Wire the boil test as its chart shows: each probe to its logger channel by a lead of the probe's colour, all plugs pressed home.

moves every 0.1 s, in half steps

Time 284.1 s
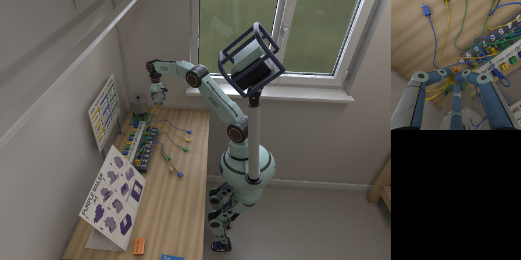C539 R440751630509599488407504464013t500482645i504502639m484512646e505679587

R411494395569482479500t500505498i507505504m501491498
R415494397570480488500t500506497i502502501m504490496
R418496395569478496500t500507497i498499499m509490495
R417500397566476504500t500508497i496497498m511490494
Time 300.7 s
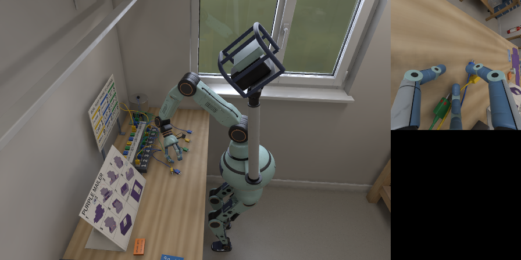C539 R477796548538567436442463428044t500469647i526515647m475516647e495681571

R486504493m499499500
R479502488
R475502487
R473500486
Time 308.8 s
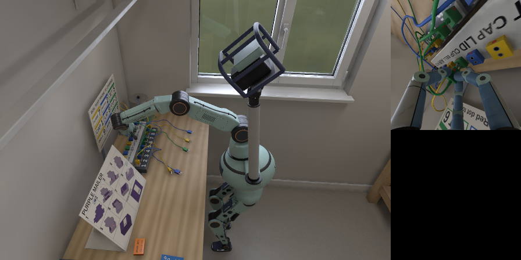C539 R404769583505577564403518486011t500481647i504502641m489514646e483694546

R500508500
R500508500
R500506500t500510496i499500500m509488494
hold
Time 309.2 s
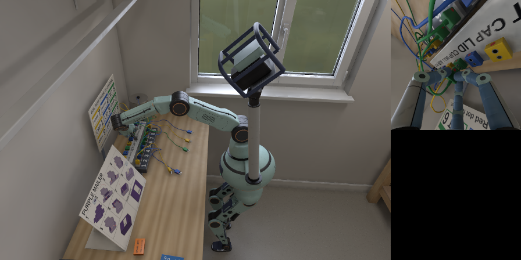C539 R404770583504577564403518486011t500481647i504502640m489514646e483695546

Rt500512495i498499499m510487493
Rt500513494i497498498m512486492
R501504503t500516492i494496495m515484489
R501510504t500517492i492495495m517483488
R500516506t500518491i492495494m517483487
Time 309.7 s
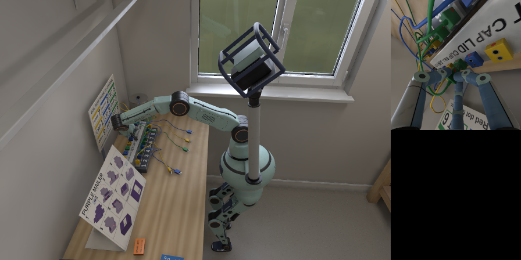C539 R404771583504577564403518486010t500482646i503502640m489514646e483695546

R501520504i492496495
R499522502m518483487
R499524504
R501526504i494497496
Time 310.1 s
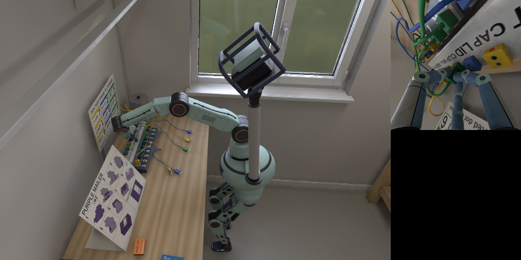C539 R404773583504577564403517486010t500482646i503502639m489514645e482696546

hold
R501518504
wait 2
R500508506
R500502506
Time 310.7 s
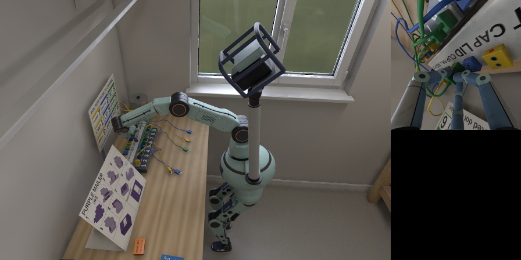C539 R404774583504576564403517486010t500482646i502502639m489514645e482696546

R501498504i493496496m517483488
R501496504
hold
hold
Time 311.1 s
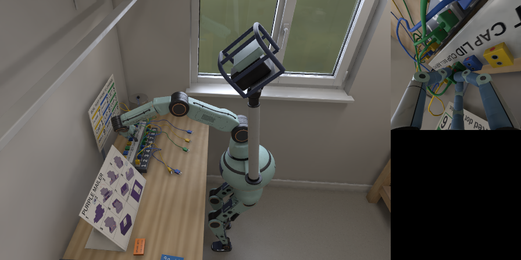C539 R404773583505577564403518486010t500482646i503502640m490514645e483696546

R499502504t500516492m514482489
R499506504t500512495i495497497m512489493
Rt500504498i498499499m504496498
Rt500499500i501501500m499501500
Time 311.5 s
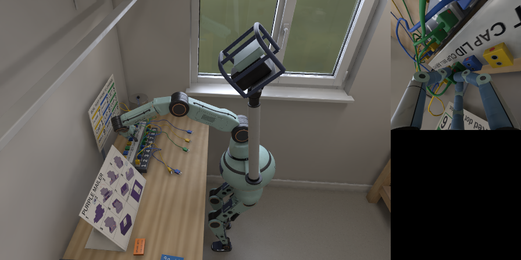C539 R404773583504577564403518486011t500481646i503502639m489515646e483696546

Rt500497500i503502501m497502500
Rt500495500i505503501m496502500
Rt500492500i516509505m490501501
Ri520511506m490499501
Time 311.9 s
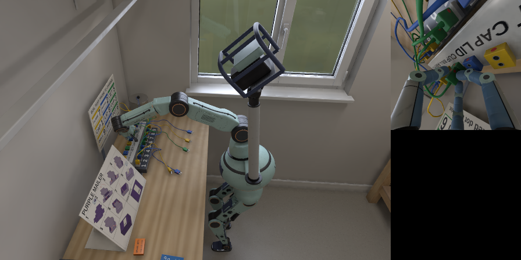C539 R404774584505577564403518486024t500475647i509506641m483516646e482696546

Rt500497500i517510506m492498501
Ri517510506m496498500
Ri518509506
R499506497498500499500i520510506m499499500
